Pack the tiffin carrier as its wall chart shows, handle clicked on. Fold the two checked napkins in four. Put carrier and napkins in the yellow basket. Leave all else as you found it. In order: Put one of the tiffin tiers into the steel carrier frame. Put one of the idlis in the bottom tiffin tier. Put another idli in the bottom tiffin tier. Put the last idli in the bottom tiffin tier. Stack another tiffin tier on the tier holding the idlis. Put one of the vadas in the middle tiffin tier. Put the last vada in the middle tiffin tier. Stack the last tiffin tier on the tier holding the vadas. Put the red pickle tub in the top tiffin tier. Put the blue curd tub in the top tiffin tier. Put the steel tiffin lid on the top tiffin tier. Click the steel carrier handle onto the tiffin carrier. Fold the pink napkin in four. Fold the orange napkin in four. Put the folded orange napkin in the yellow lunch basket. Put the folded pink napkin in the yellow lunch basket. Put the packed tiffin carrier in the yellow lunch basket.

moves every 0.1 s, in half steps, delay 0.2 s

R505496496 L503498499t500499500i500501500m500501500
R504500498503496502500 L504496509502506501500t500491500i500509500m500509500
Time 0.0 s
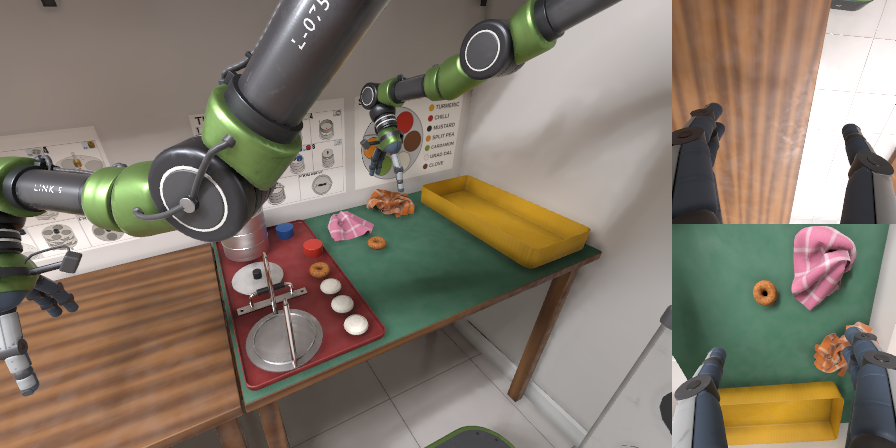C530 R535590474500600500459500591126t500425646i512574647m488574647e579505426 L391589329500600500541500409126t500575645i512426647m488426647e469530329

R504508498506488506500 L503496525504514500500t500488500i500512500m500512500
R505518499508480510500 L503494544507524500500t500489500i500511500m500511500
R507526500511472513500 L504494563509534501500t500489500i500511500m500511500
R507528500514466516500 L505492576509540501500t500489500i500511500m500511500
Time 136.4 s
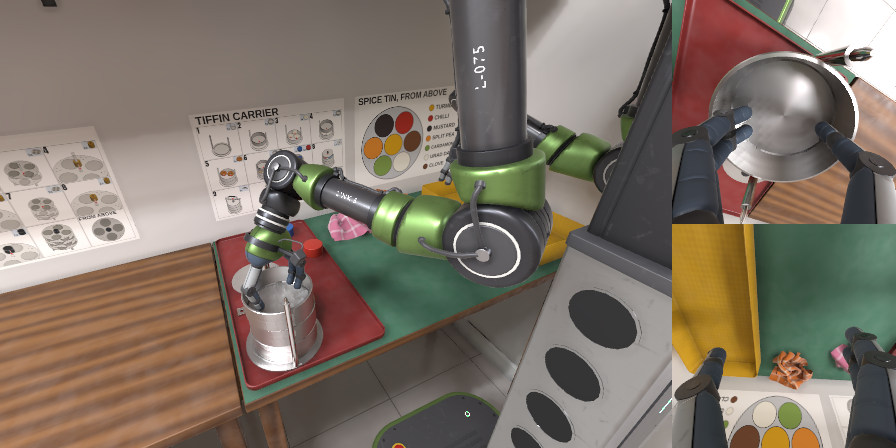C530 R589583466493598516417503445126t500425646i512574647m488574647e632553385 L467605370500600500434500425069t500543645i512457646m488458647e547549330

L512464515500508500500
L509478508500506500500
L507488504
hold
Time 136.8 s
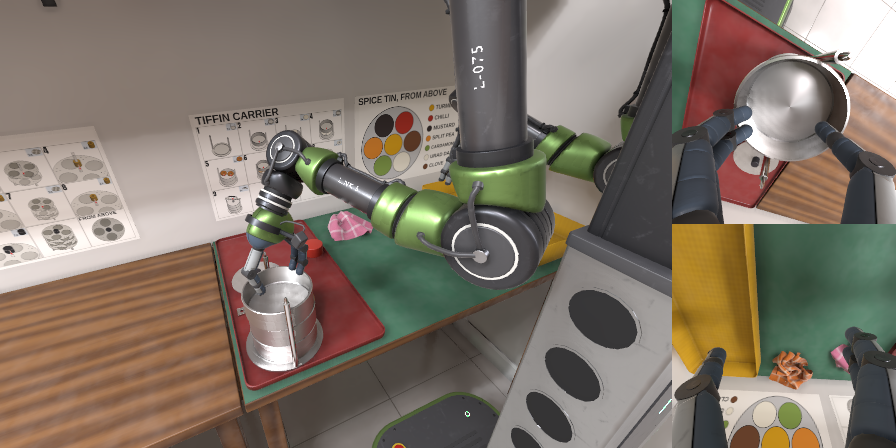C530 R589583466493598516417503445126t500425646i512574647m488574647e632553385 L469597372500600500431500427069t500543645i512457646m488458647e546549329

hold
hold
L517498515500498500500t500503500i500497500m500497500
L537498532
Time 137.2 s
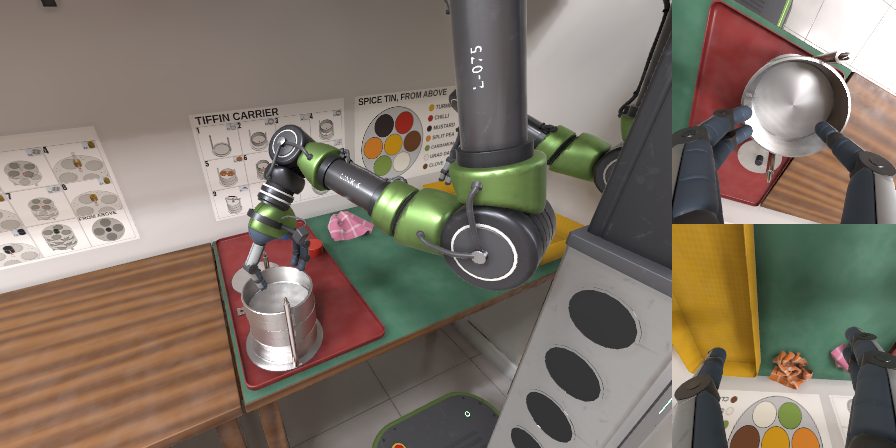C530 R589583466493598516417503445126t500425646i512574647m488574647e632553385 L470596373500600500430500428069t500543645i512457646m488458647e546549329

L557498556500496500500
L568502572500496500500
L562510590500502500500
L549518600501512498500
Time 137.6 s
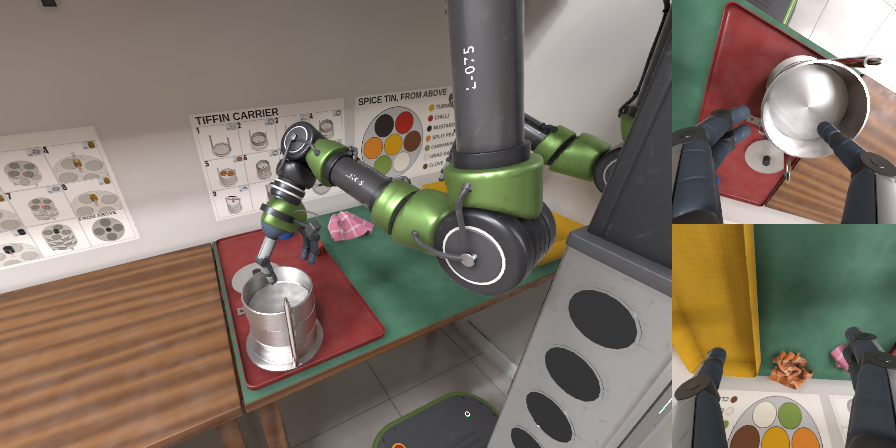C530 R589583466493598516417503445126t500425646i512574647m488574647e632553385 L476596379500600500431500427074t500546645i512455647m488455647e544549327

L534526610501520498500
L523530612501526498500
L517532614501528498500
L516534613501528498500
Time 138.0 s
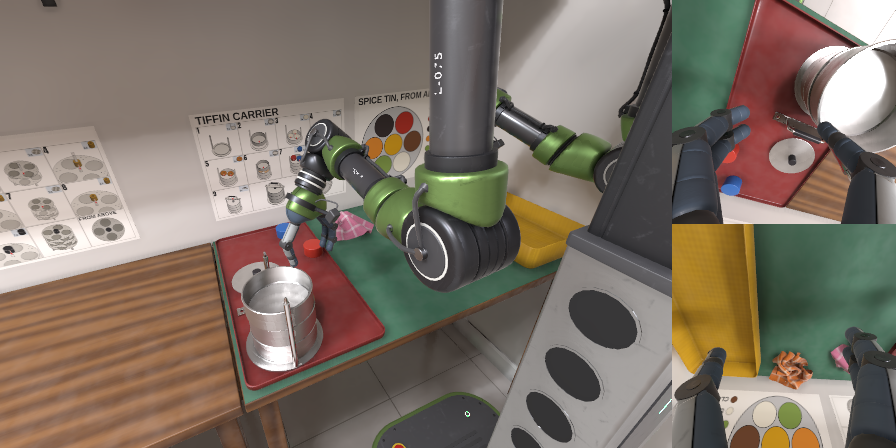C530 R589583466493598516417503445126t500425646i512574647m488574647e632553385 L483599396500600500427500432074t500546645i512455646m488455647e535551329

L511536612501528498500
L505538611503530499500
L492540610503532499500
L484544607502534501500
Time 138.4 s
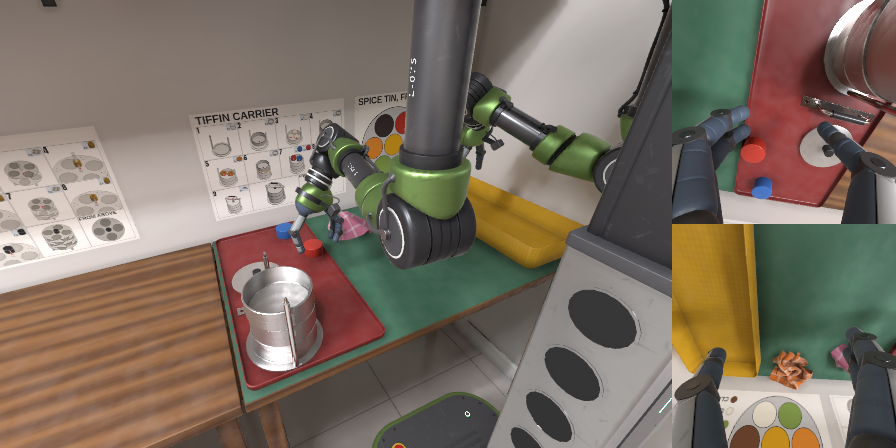C530 R589583466493598516417503445126t500425646i512574647m488574647e632553385 L485605415500600499417500445074t500546645i512455646m488455647e528553341

L478546606502536501500
L476546605502538501500
L474548604503540499500
L475554599503538499500
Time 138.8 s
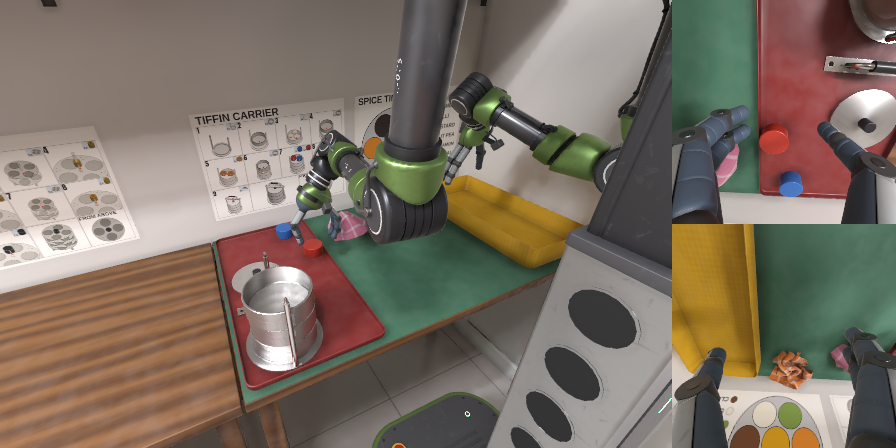C530 R589583466493598516417503445126t500425646i512574647m488574647e632553385 L483613433500600499407500462074t500546645i512455646m488455647e524553355

L480570579502530501500
L485584554502520501500
L492580528
L495564511
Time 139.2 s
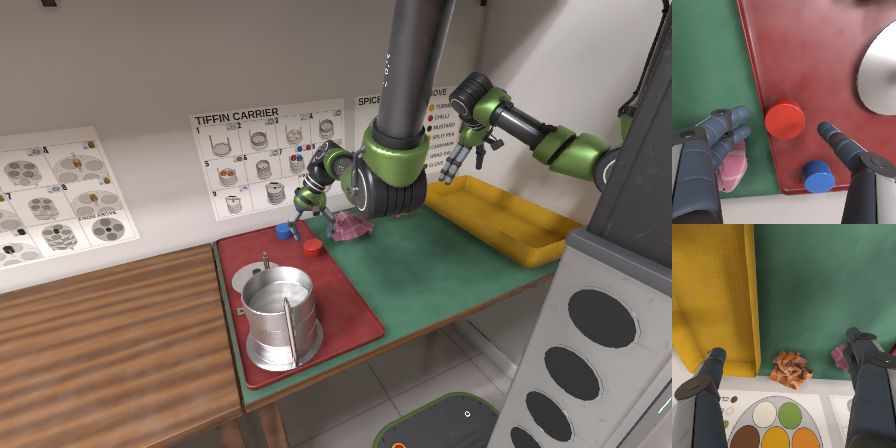C530 R589583466493598516417503445126t500425646i512574647m488574647e633553385 L479623449500600499402500482074t500546645i512455646m488455647e520550369

L499538502
hold
hold
hold
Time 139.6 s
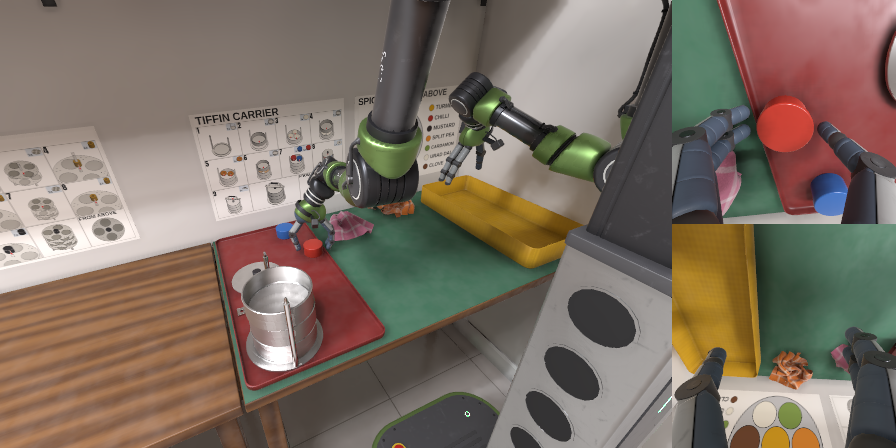C530 R589583466493598516417503445126t500425646i512574647m488574647e633553385 L478633451500600500401500484074t500546645i512455646m488455647e518548375

L501500498500502500500
hold
hold
hold
Lt500495500i500505500m500505500
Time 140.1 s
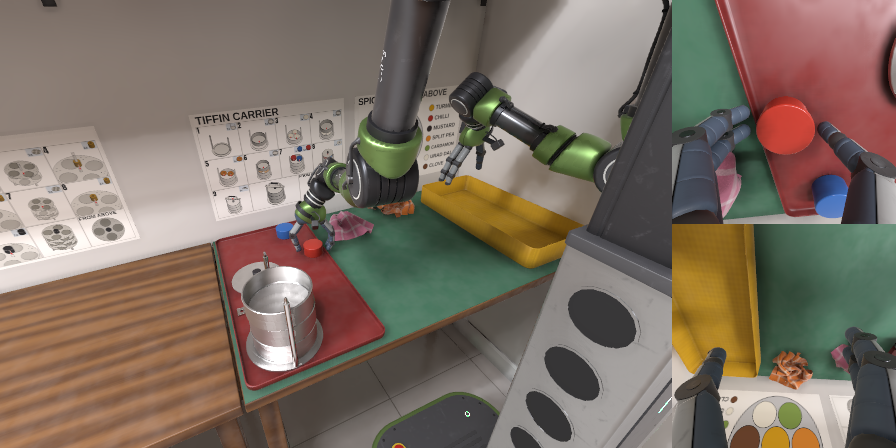C530 R589583466493598516417503445126t500425646i512574647m488574647e633553385 L478633451500600500401500485074t500546645i512455646m488455647e518548376

hold
Lt500495500i500505500m500505500
Lt500495500i500505500m500505500
Lt500495500i500505500m500505500
Lt500495500i500505500m500505500
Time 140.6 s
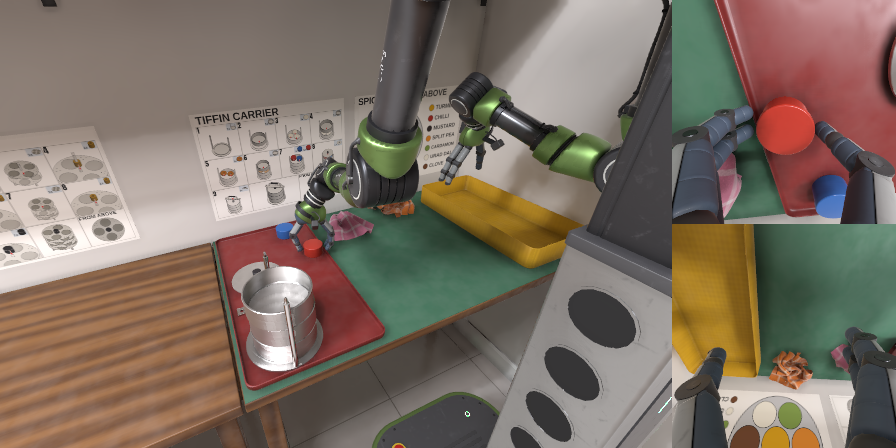C530 R589583466493598516417503445126t500425646i512574647m488574647e633553385 L478633451500600500401500485066t500542645i512459646m488459647e518548376

Lt500495500i500499500m500505500
Lt500495500i500498500m500505500
Lt500500501m500505500
Lt500498500i500504500m500502500
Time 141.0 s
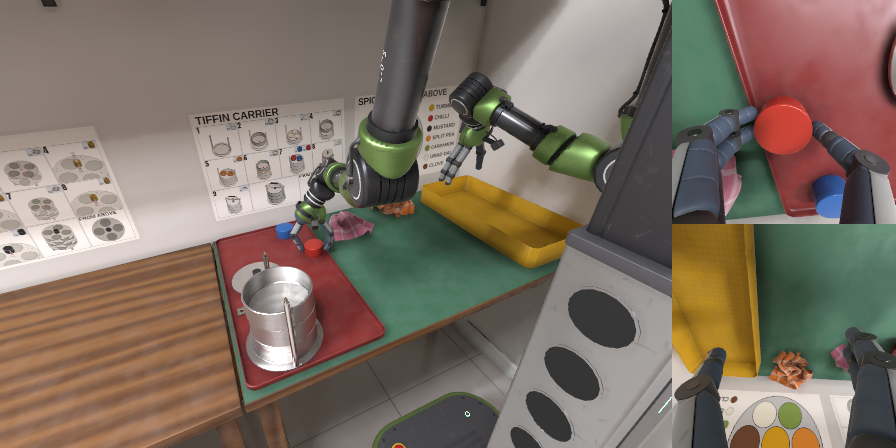C530 R589583466493598516417503445126t500425646i512574647m488574647e633553385 L478633451500600500401500485056t500536645i512462647m488465647e518548376

Lt500494499i500507500m500504499
Lt500492498m500504499
L499498497i500505499m500506499
L499498497500498500500t500493499i500505499m500507499
L498498499t500494499
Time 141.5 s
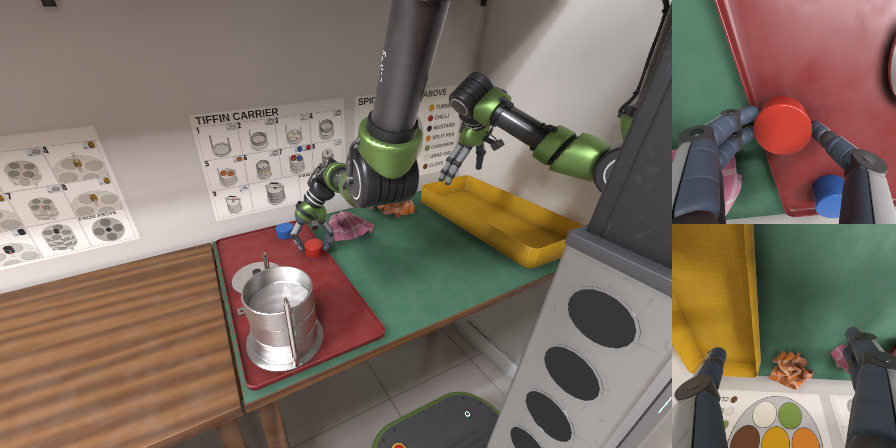C530 R589583466493598516417503445126t500425646i512574647m488574647e633553385 L478633451500600500401500485053t500534645i512465647m488465647e518548376

hold
L498496499
hold
hold
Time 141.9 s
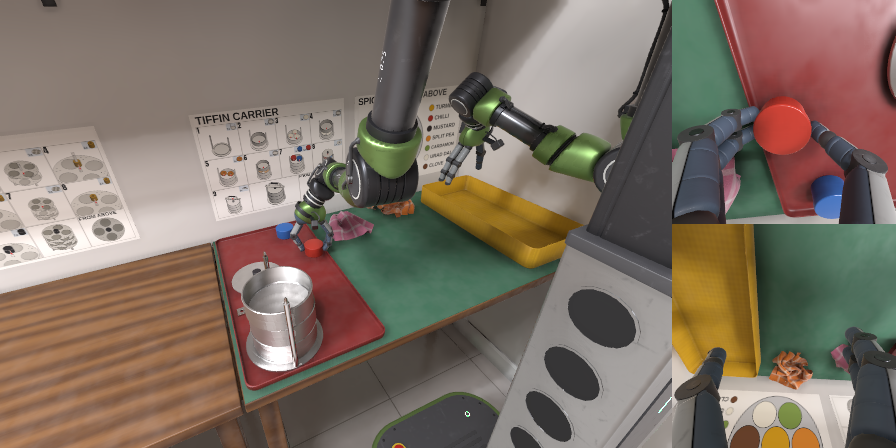C530 R589583466493598516417503445126t500425646i512574647m488574647e633553385 L478633451500600500401500485052t500534645i512465646m488465647e518548376

hold
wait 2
L500480496
L502460489
L503438476500496500500
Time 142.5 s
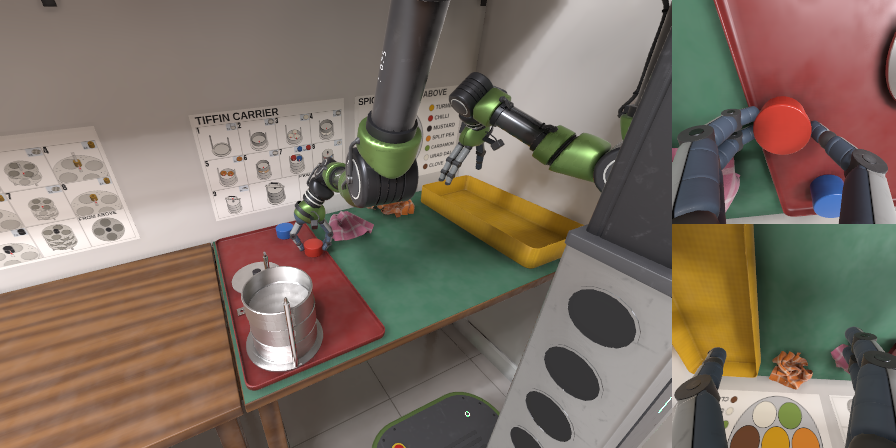C530 R589583466493598516417503445126t500425646i512574647m488574647e633553385 L477633451500600500401500484052t500534645i512465646m488465647e518548376

L507426462500492500500
L511426443500484500500
L515434429500478500500
L517442422500474500500
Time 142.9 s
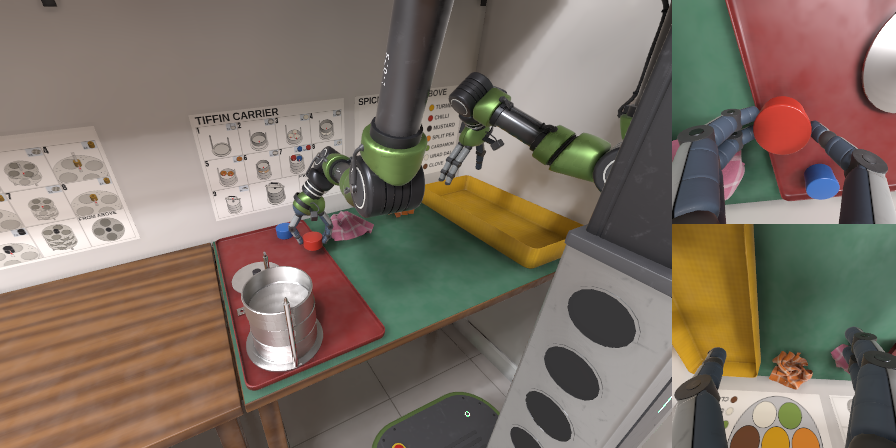C530 R589583466493598516417503445126t500425646i512574647m488574647e633553385 L478623447500600500402500482051t500534645i512465646m488465647e519550370

L520444418500474500500
L520444418498474499500
L520446418498474499500
L520446418498472499500
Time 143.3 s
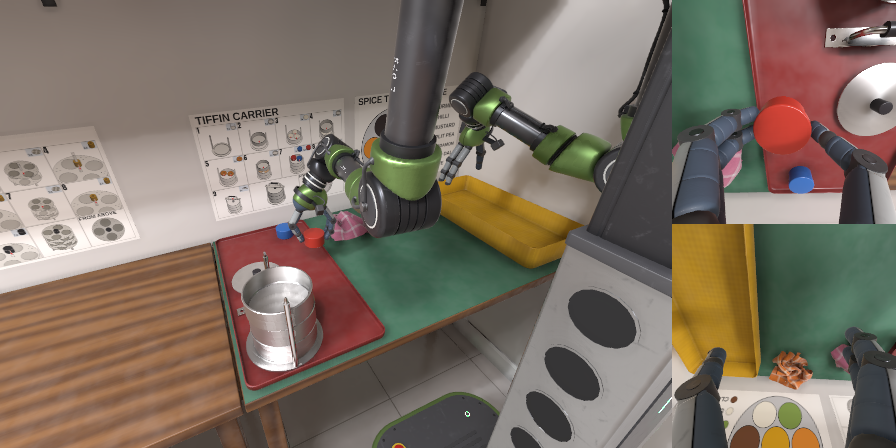C530 R589583466493598516417503445126t500425646i512574647m488574647e633553385 L481613435500600501405500468051t500534645i512465646m488465647e522552359

L518446417500472500500
L518446417500472500500
L519446415497474501500
L515450413496474500500
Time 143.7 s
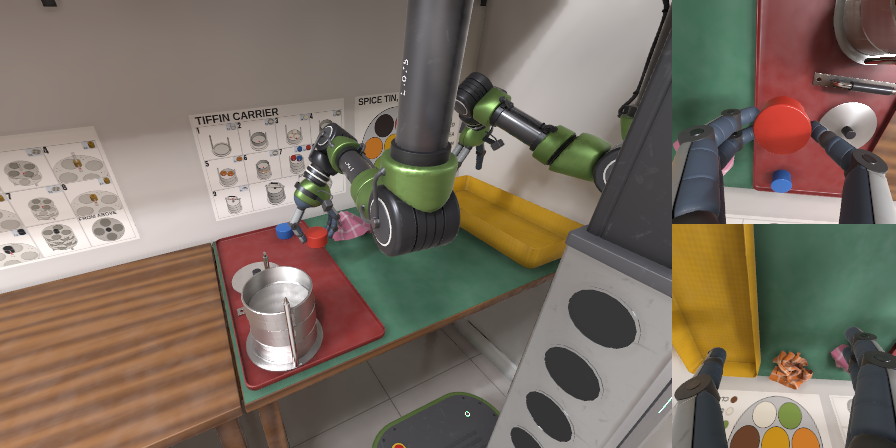C530 R589583466493598516417503445126t500425646i512574647m488574647e632553385 L484605421500600501411501454051t500534645i512465646m488465647e526553348

L512456411496476500500
L504466409494480499500
L499472406490482496500
L494478403489484495500
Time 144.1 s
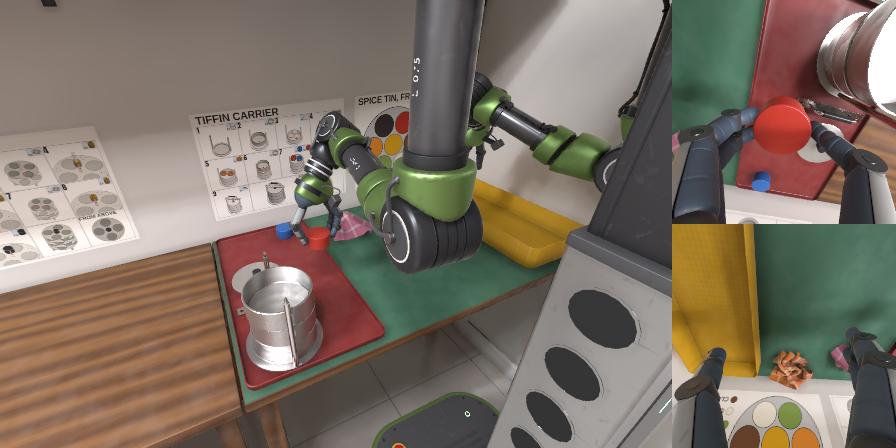C530 R589583466493598516417503445126t500425646i512574647m488574647e632553385 L486597407500600499419500441051t500534645i512465646m488465647e529553339

L491480403489484495500
L486484405489488495500
L478486405489490495500
L464492413490498496500
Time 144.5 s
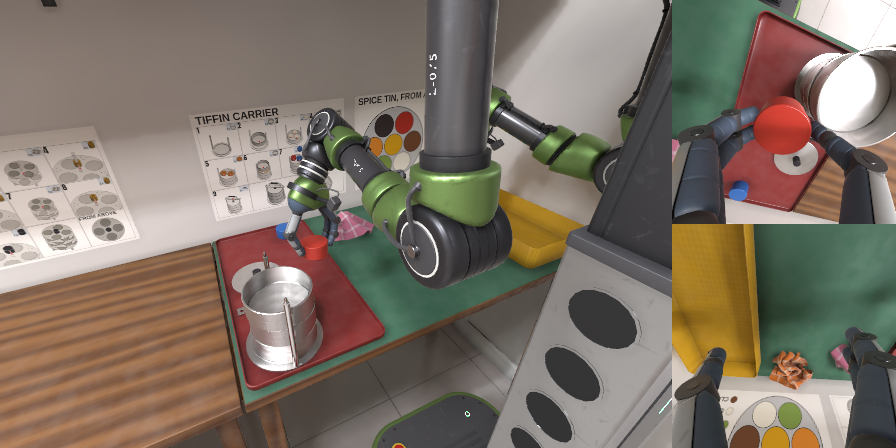C530 R589583466493598516417503445126t500425646i512574647m488574647e632553385 L485593391503600494425498434051t500534645i512465646m488465647e534551331

L451498419490504496500
L441502424493508496500
L437504426493510496500
L446504439495510497500
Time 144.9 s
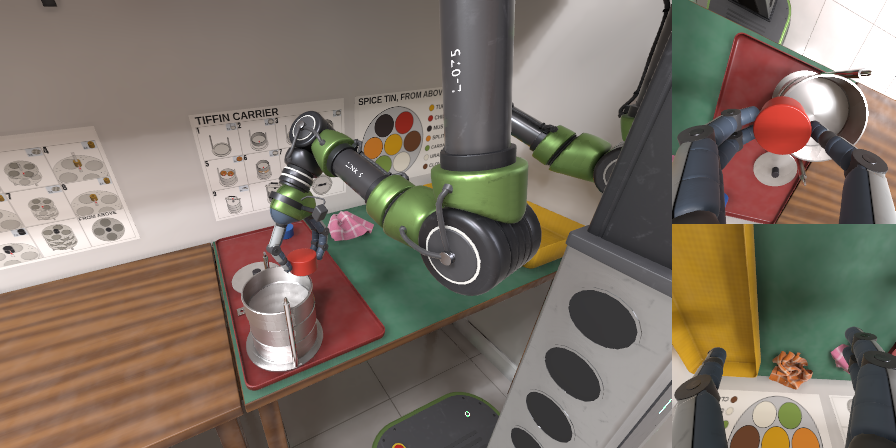C530 R589583466493598516417503445126t500425646i512574647m488574647e632553385 L479592377506599489426497433051t500534645i512465646m488465647e540550328

L460502454494508499500
L476500474
hold
hold
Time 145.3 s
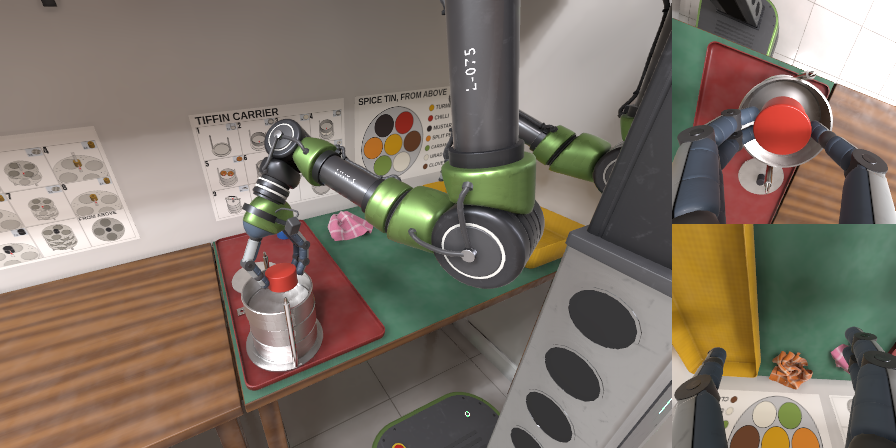C530 R589583466493598516417503445126t500425646i512574647m488574647e632553385 L470593367508599486422497437051t500534645i512465646m488465647e544550331

hold
hold
L503510495498504499500
L504520493498508499500
L505532489498512496500
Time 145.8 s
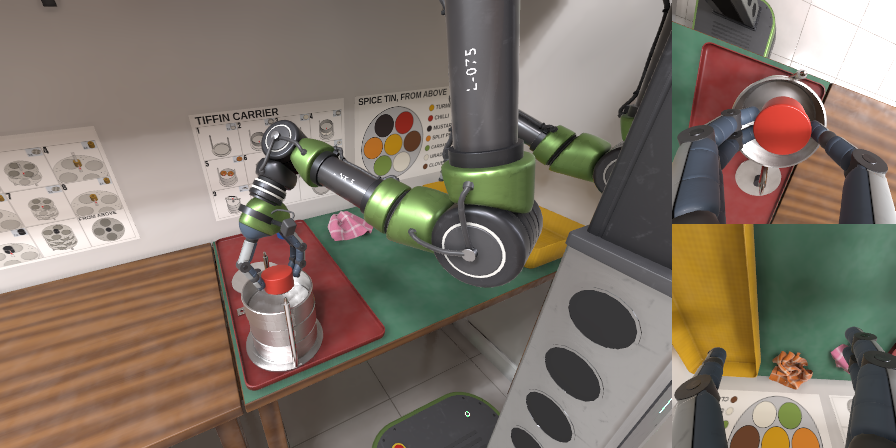C530 R589583466493598516417503445126t500425646i512574647m488574647e632553385 L469593367507599485422496437051t500534645i512465646m488465647e544550331

L506540487496514495500
L507546485
L506548487
L505540489
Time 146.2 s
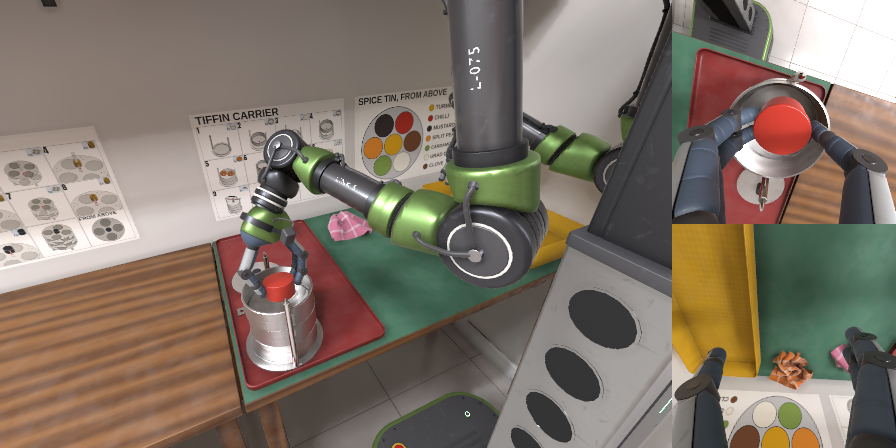C530 R589583466493598516417503445126t500425646i512574647m488574647e632553385 L470597365508598483419497442051t500534645i512465646m488465647e546550330

L504530493500502500500
L503516495
hold
hold
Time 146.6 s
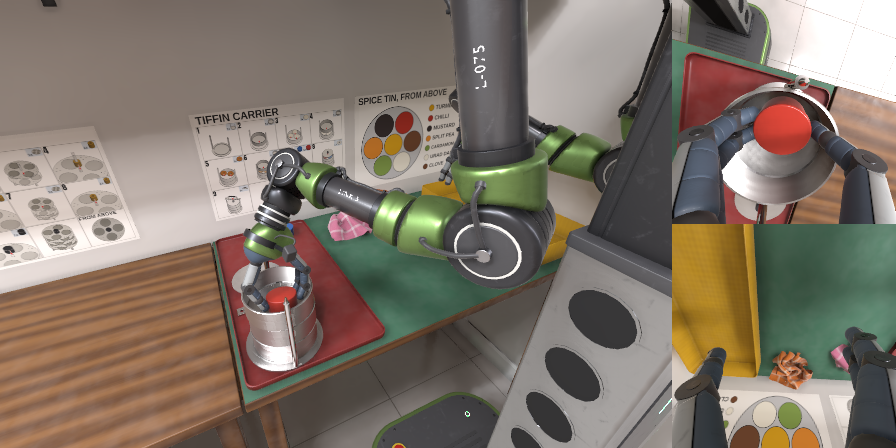C530 R589583466493598516417503445126t500425646i512574647m488574647e632553385 L470604364509598481417497444051t500534645i512465646m488465647e547549330

hold
Lt500496500i500503500m500505500
Lt500499500i500501500m500502500
Lt500501500i500499500m500499500
Lt500502500i500498500m500498500
Lt500503500i500496500m500496500
Lt500503500i500496500
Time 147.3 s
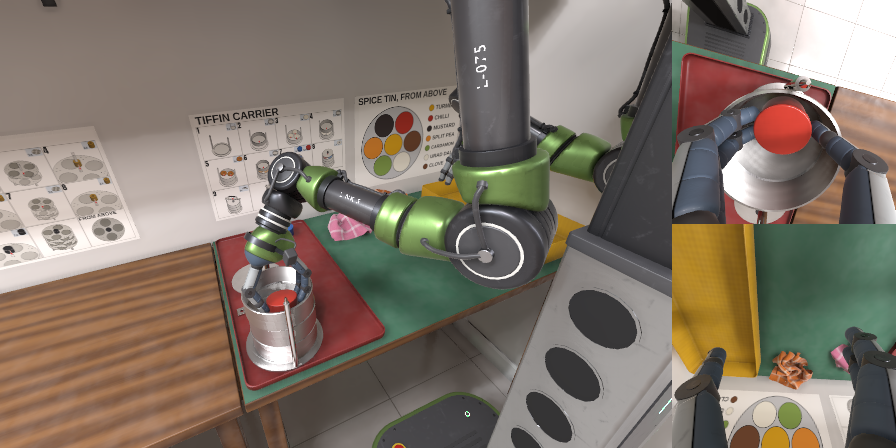C530 R589583466493598516417503445126t500425646i512574647m488574647e632553385 L470605363509598481417497444054t500535645i512465646m488464647e547549329

Lm500497500
Lm500499500
Lt500501500
Lt500501500
hold
Lt500501500
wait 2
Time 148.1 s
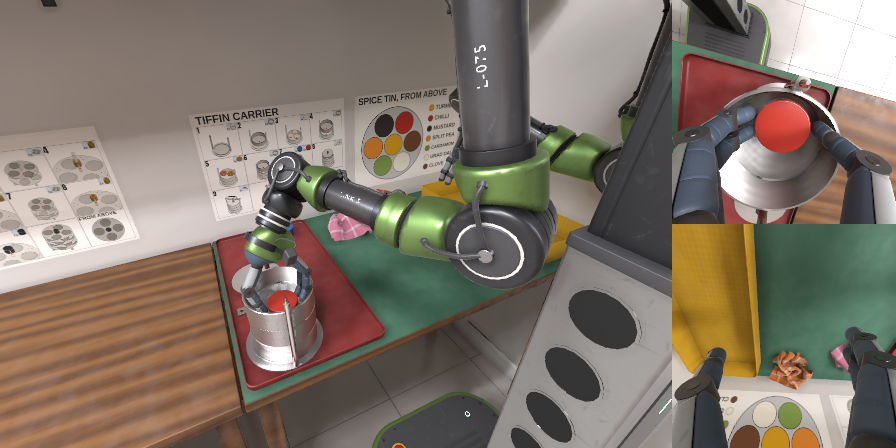C530 R589583466493598516417503445126t500425646i512574647m488574647e632553385 L470605363509598481417497444061t500539645i512461646m488461647e547549329

L499486502
L500470504502498501500
L498454515505492503500
L500448523507486504500
L499454528507484507500
L500466523507484507500
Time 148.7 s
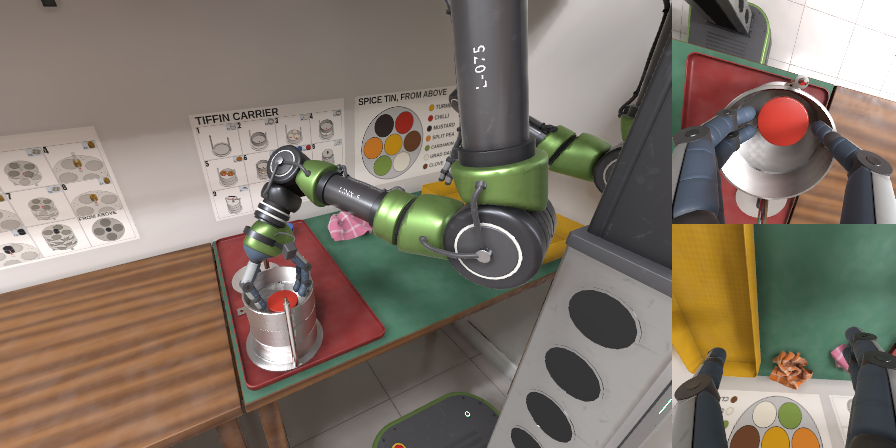C530 R589583466493598516417503445126t500425646i512574647m488574647e632553385 L470601364508598482418497443062t500539645i512461646m488461647e547549330

L501482514
hold
hold
hold
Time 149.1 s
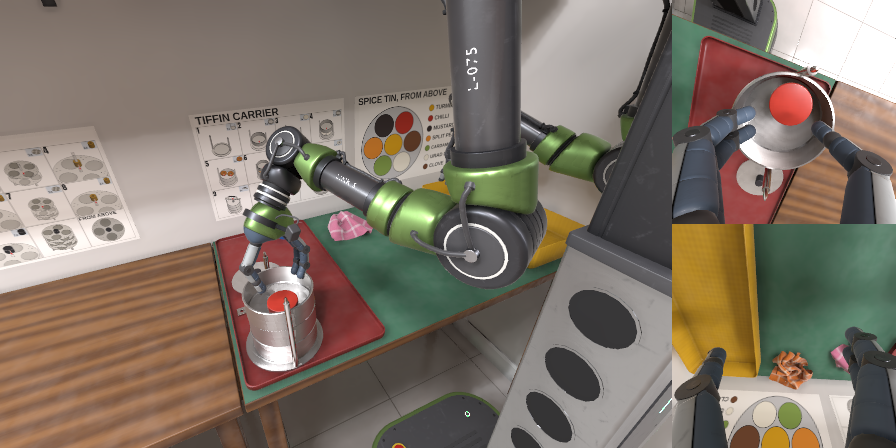C530 R589583466493598516417503445126t500425646i512574647m488574647e632553385 L470595369506599487423496436062t500539645i512461646m488461647e545550330

L518498513505498503500t500505500i500496500m500496500
L538498530510494506500t500507500i500494500m500494500
L559500553516492508500m500494500
L570502569520492510500
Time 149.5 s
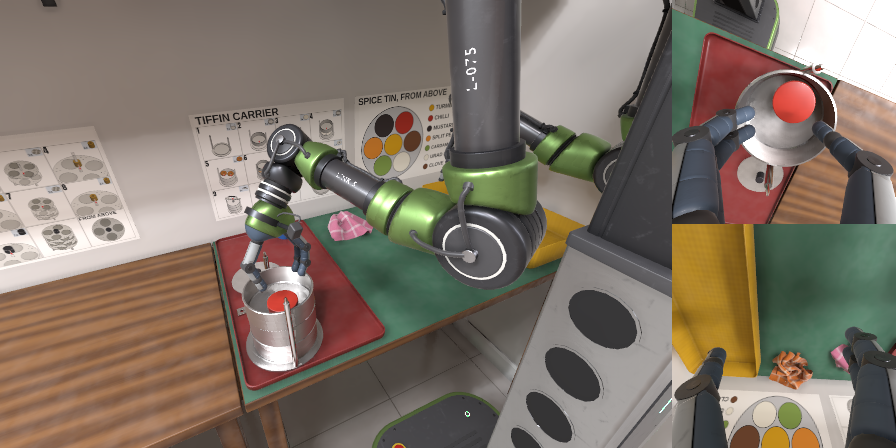C530 R589583466493598516417503445126t500425646i512574647m488574647e632553385 L471595370505599489424497435065t500542645i512459646m488459647e544550330

L558506585516502508500
L538510598511514505500
L513516609506526501500
L497520616504532500500
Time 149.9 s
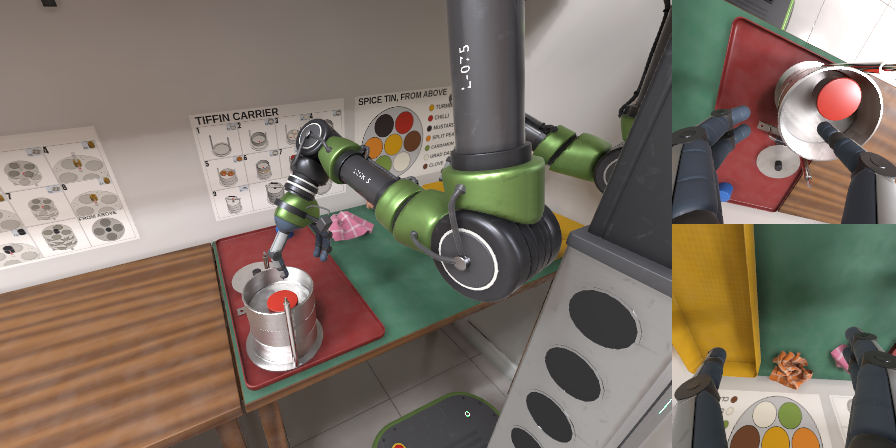C530 R589583466493598516417503445126t500425646i512574647m488574647e632553385 L481596382500600498425499434074t500546645i512455646m488455647e542549324

L487522617503536499500
L486522615503538499500
L484520614501540498500
L483520612501540498500
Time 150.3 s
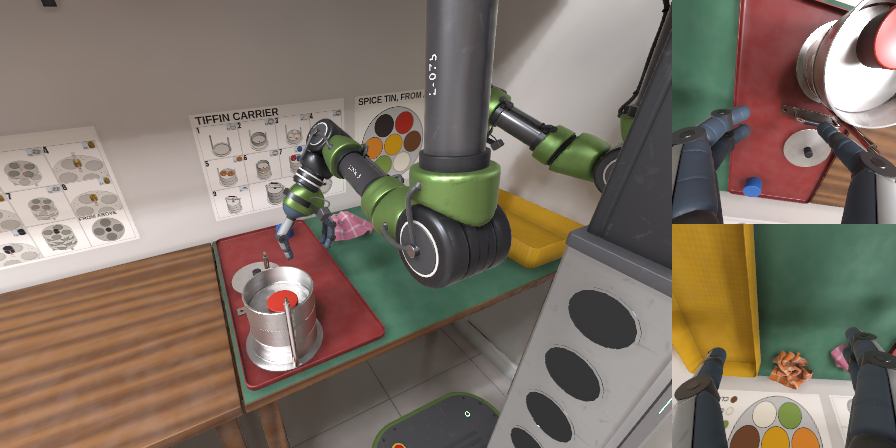C530 R589583466493598516417503445126t500425646i512574647m488574647e632553385 L480599401499600500414499448074t500546645i512455646m488455647e534552331

L480522610502540501500
L476522605502540501500
L470524599502542501500
L465524591502544501500
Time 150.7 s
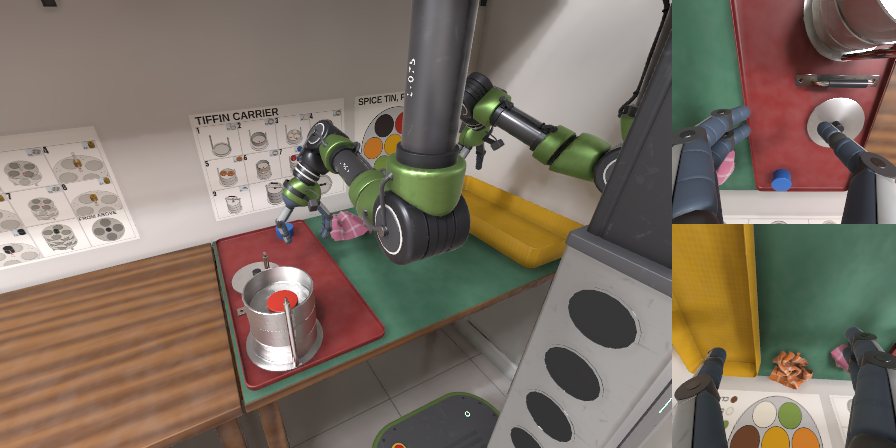C530 R589583466493598516417503445126t500425646i512574647m488574647e632553385 L477603420500600500405500469074t500546645i512455646m488455647e527553344

L461524586503546502500
L461524584503546502500
L459524583503546502500
L458526584503546502500
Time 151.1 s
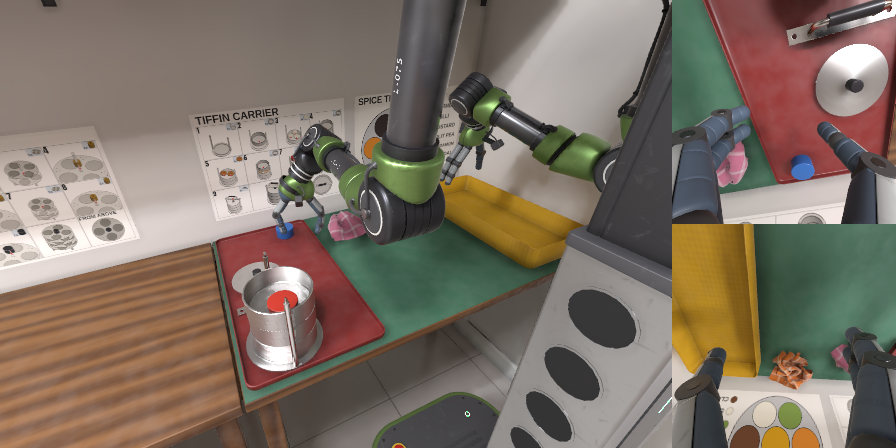C530 R589583466493598516417503445126t500425646i512574647m488574647e632553385 L471607436500600500400500494074t500546645i512455646m488455647e523553355

L458526584503546502500
L460526585503546502500
L460524585503546502500
L461524584503546502500
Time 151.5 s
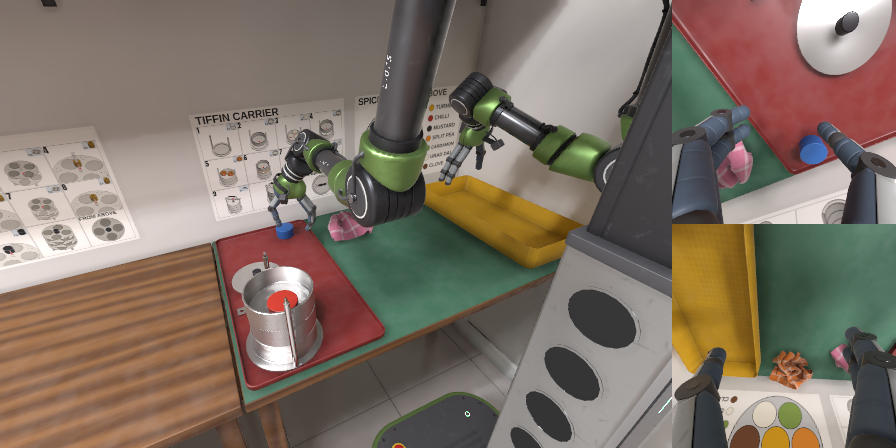C530 R589583466493598516417503445126t500425646i512574647m488574647e633553385 L464612450499600501402499520074t500546645i512455646m488455647e518551365

L459524583502546504500
L459526583502546504500
L461530579503540502500
L464534574502534501500
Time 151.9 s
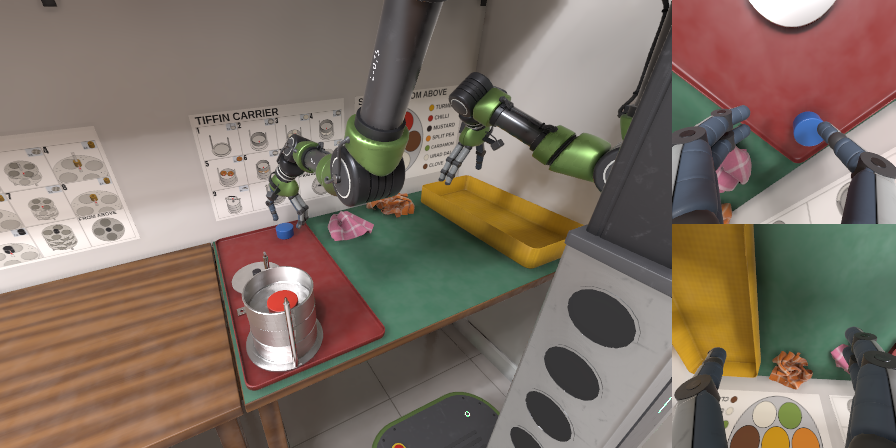C530 R589583466493598516417503445126t500425646i512574647m488574647e633553385 L458616464498600502411498545074t500546645i512455646m488455647e512547377

L472534560502522501500
L480532544
L490522524
hold
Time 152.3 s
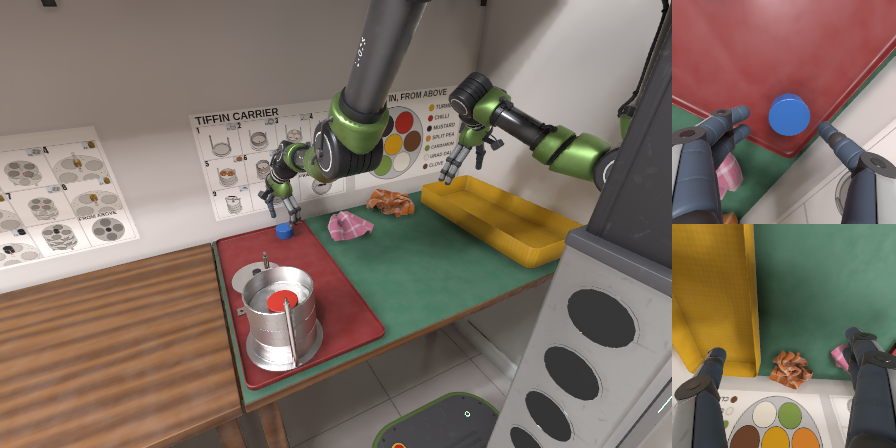C530 R589583466493598516417503445126t500425646i512574647m488574647e633553385 L452622476498600502421497561074t500546645i512455646m488455647e504540390

hold
hold
hold
hold
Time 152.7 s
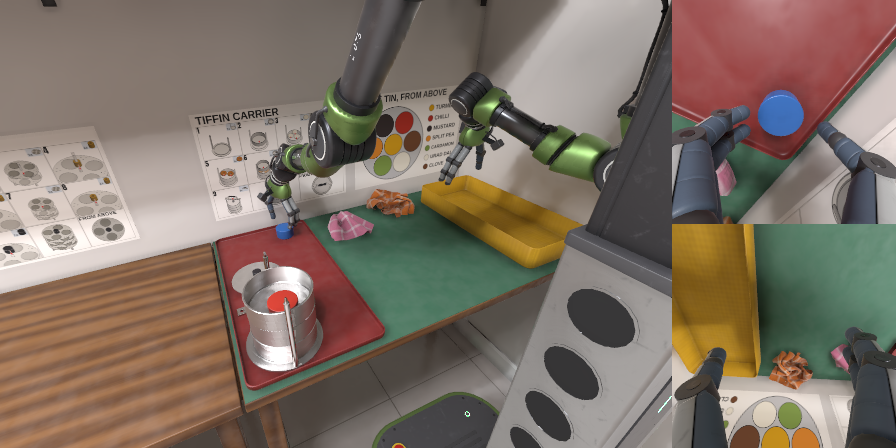C530 R589583466493598516417503445126t500425646i512574647m488574647e633553385 L451624479498600503421497561074t500546645i512455646m488455647e502536394

L501508498
L501520498
L502532497
L502538497
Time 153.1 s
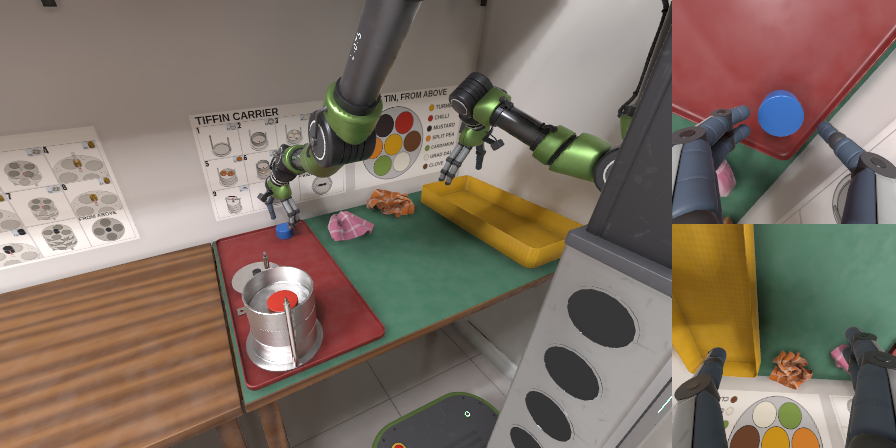C530 R589583466493598516417503445126t500425646i512574647m488574647e633553385 L451625479498600503421497561074t500546645i512455646m488455647e502536395

L504536498
L504528498
L504516498501502498500
hold
